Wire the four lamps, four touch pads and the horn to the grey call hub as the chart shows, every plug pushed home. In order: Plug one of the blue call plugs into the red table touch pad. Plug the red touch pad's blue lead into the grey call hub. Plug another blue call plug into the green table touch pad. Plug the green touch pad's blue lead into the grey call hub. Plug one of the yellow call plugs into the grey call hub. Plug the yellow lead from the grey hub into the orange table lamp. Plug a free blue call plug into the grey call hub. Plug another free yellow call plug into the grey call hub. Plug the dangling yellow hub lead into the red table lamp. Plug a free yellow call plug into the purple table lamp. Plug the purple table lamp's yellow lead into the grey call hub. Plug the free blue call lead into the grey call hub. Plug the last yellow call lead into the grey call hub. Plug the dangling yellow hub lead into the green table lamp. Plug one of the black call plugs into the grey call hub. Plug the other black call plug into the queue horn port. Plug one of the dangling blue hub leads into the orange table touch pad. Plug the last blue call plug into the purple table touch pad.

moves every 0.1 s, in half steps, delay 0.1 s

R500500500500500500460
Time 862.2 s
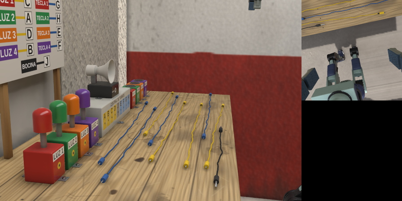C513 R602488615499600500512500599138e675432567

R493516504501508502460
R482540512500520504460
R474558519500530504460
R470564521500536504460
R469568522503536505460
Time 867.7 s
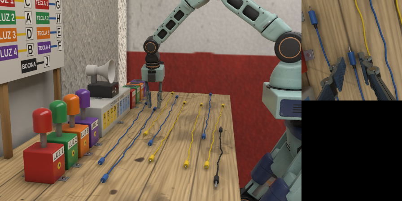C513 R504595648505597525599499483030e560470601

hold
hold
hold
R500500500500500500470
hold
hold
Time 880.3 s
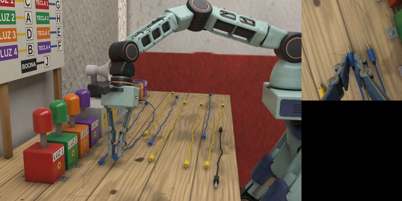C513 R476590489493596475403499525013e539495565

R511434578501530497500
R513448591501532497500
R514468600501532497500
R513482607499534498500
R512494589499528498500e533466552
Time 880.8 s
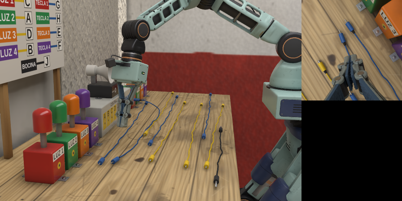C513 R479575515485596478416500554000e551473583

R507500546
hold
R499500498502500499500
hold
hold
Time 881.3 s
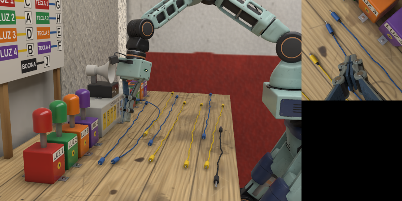C513 R480575521484596479420500559000e553471586

R500500496500498500530
R495500475500494500500
R491500450500488500500
R487504427500482500500
R484508417500480500500
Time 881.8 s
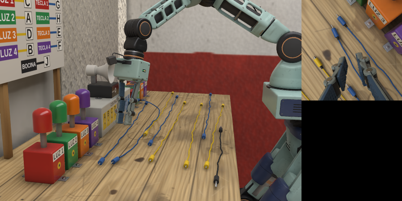C513 R479575512486597478415500553030e549475581

R485520419500480500500
R488532432500480500500
R491538450501486502500
R492534465499492503500
R497518481
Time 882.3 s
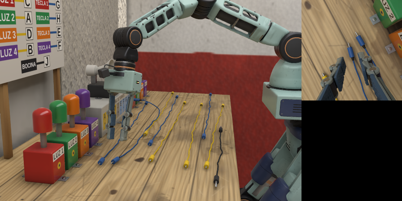C513 R476582496490597477408500540030e543484570

hold
hold
hold
R499524498
R500546496e487530498
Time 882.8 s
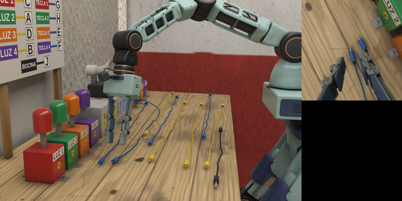C513 R475585494490597476408500539030e542487568

R500552496
R499542498500500500500
R500534500
R500524500
R500512500
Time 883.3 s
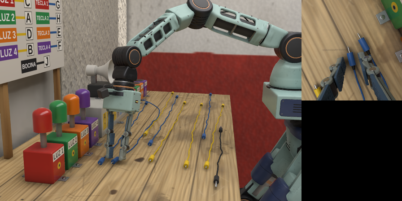C513 R475597494490597476408500539030e539494567

hold
hold
R500500500500500500470
hold
hold
hold
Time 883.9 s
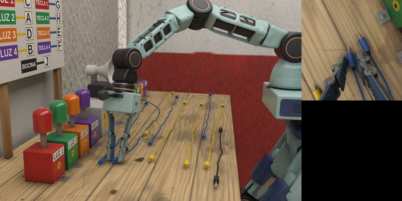C513 R475597494490597476408500539013e539494567

hold
hold
hold
hold
R502478504
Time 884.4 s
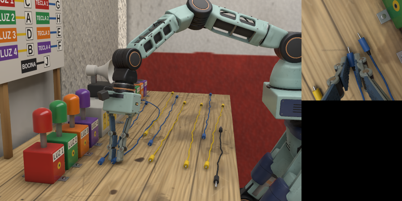C513 R475597494490597476408500539012e539494567

R502454512500504500500
R504434532500514500500
R507430551500522500500
R511434569500526500500
R514446584501528497500
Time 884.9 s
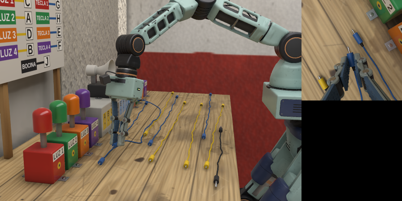C513 R477583502486596477413499550012e546479575

R512464594501528497500e540450556
R514478600501528497500e540458556
R515490603501530497500e539462551
R515498601501530497500
R515502601500528500500
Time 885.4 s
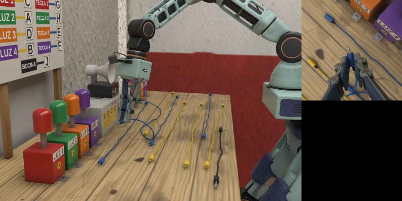C513 R481575528481597482430500571012e557467589

R515504606500528500500
R515502603502528499500
R515502601501530497500
R513502602501530497500
R513502602502528499500e533486532
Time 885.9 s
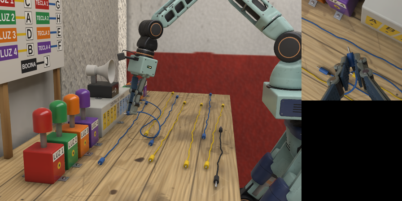C513 R484576554478597487450500586012e566461596

R513502602502530499500
R515502601500528500500
R514502604500528500500
R515502601502530499500
R513502602502530499500
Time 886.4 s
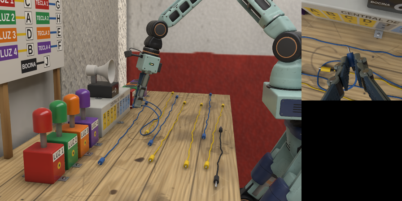C513 R488576581475597493474501597012e574457604

R512502601502528499500
R514502604500530500500e522502527
R513504602500530500500e520506528
R509512600502528499500e509510525
R503522592502526499500
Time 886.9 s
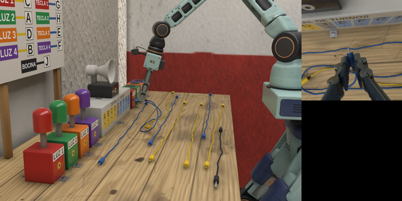C513 R492577612474597501505501600012e581458612

R492538564501520502500
R478550535501512502500
R469540515503506501500
R467520507
R480504502
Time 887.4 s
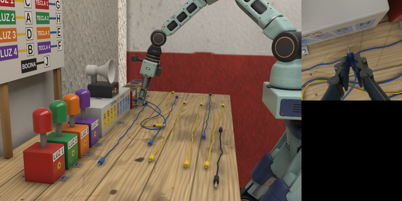C513 R488586625475597504518500598012e575465615

hold
R500500500
hold
hold
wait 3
R488498502
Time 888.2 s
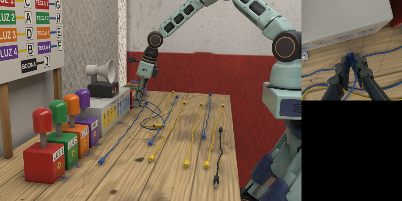C513 R486587625474597505518500598012e573466615

R476498506
R478500505
R481500503
R481498503
R479498503
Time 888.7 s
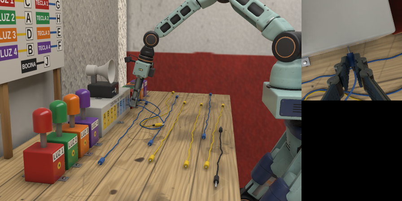C513 R481587626475597505518500598012e571469615

R475498505
R473498505
R475498505500500504500
R480498504
R492498502
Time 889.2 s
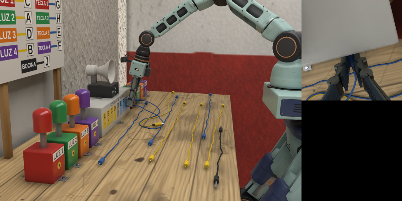C513 R478587626476597504518500598012e568472616

R498498501
R501498502
R503498501
hold
hold
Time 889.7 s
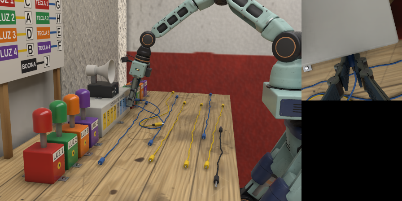C513 R478587626474597505518500598012e569471616

R503498501500500500517
hold
hold
hold
R505486497
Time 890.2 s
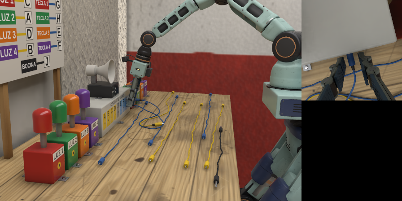C513 R479587627474597505518500598030e569471616

R516460496
R527444495500510500500
R535452492499526498500
R538466502499536498500e523460471
R535478518499538498500e518470479
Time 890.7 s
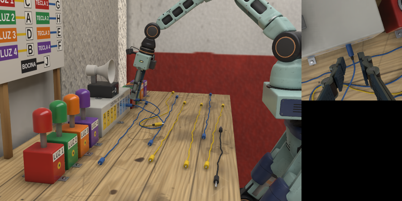C513 R484577626475596507527500596029e575462612

R528486535499538498500e509482484
R520492544502538499500e501492490
R513498550502538499500e495502496
R511500553499538498500e489506497
R508504553499538498500e486510499
